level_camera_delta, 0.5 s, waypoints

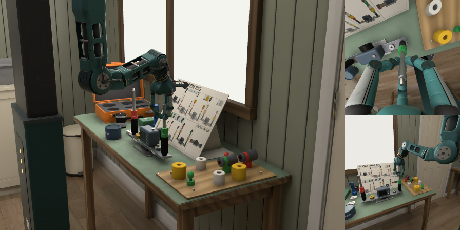R -38 447 1588, -1 100 1, -35 0 -94, 5, tips 0 -13 152, 11 7 152, -5 3 149. Base. Camera 635, 0 27 96, 100 0 0

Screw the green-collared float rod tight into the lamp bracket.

R506499500500516499537t500536474i459475456m531482468 B500500499
